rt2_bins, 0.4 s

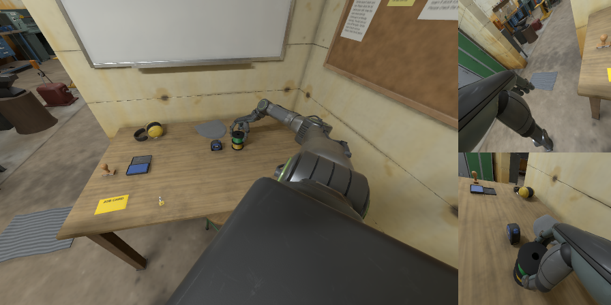R 523 -765 819, 2 29 -96, 100 0 2, 64, tips 18 14 148, 28 95 149, 7 95 149, -12 51 67, -26 50 60. L 729 264 986, 0 0 -100, -100 0 0, 114, tips 18 13 147, 25 -124 148, 5 -125 149, -15 -125 145, -33 -123 122. Camera 104 -71 1426, 42 -60 -68, -82 -58 0

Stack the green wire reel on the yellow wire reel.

0 127 127 155 128 128 128 60 128 118 128 128 139 128 128 139 128 128 126 134 128 126 133 128 128 128 128 128 128 0 128 128 128 128 128 128 128 128 128 128 128 128 128 128 128
